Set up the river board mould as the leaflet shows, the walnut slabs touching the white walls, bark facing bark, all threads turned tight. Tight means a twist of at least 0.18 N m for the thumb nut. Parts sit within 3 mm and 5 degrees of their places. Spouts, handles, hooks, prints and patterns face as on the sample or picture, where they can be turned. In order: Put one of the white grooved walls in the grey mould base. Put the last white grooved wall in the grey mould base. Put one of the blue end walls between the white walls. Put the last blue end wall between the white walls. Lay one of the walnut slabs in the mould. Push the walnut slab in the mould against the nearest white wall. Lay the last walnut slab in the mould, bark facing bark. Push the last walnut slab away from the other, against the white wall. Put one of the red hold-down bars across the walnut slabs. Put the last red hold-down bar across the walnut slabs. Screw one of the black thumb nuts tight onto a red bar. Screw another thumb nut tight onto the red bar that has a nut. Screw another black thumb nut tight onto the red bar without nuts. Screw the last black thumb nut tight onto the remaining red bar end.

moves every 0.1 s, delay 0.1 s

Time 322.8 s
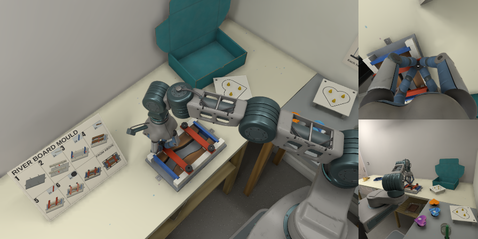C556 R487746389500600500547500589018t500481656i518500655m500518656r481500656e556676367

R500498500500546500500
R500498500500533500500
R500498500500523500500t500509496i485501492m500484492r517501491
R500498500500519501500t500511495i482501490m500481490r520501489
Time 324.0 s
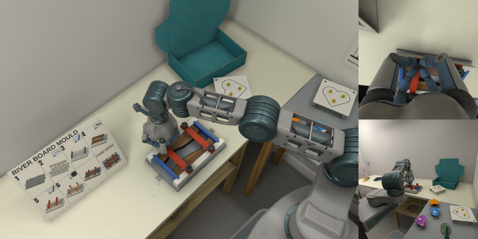C556 R487746389500600499599500517018t500481656i518500655m500519656r481500656e556675367

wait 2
R500499500500502500500
R500499500500507500500
R500499500500512500500
R500499500500510500500
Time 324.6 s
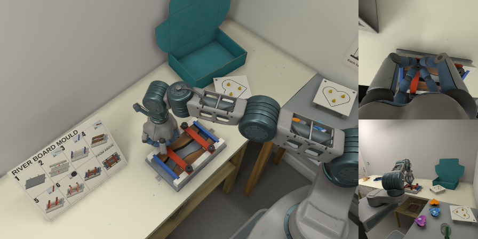C556 R487746389500600499599500513018t500481656i518500655m500519656r481500656e556675367

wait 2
Rt500511494i482501490m500481489r519501489
Rt500504498i494500497m500493497r507500497
Rt500499500i501500500m500501500r499500500
R500497500t500497500i503500500m500503500r497500500
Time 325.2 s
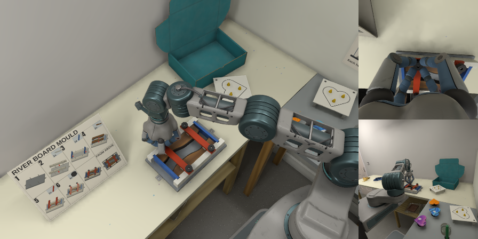C556 R487746389500600499600500506019t500481656i519500656m500519656r481500656e555675367

R501490500501500501500t500495500i505500500m500505500r495500500
R501482499502499502500t500492500i508500500m500508500r493500500
R502478498505497506500t500494501i507500501m500507501r493500501
R504479497508495509500t500493501i508500501m500508501r492500501
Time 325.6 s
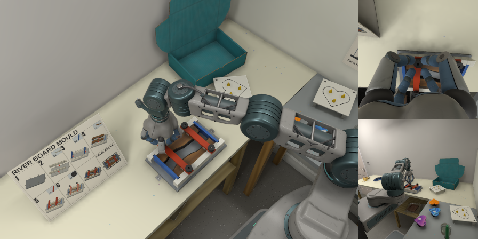C556 R487743390499600500600501506027t500477656i523500656m500523656r477500656e557673366

R506479495510493511500t500486501i515500501m500515501r485500501e528487471
R507480494511492511500i513500501
R507480495511492511500e529480470
R506480495511492510500t500497500e529468473
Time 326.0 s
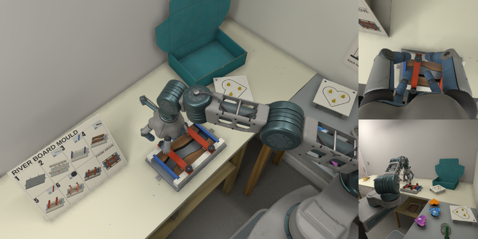C556 R489734388484598511598514515053t500464657i536500657m500536657r464500658e568667355

R506480494512493510500e526454478
R507480494512493510500i501500500e526450483
R508482494511493509500e524459487
R507484495510495508500e519468491
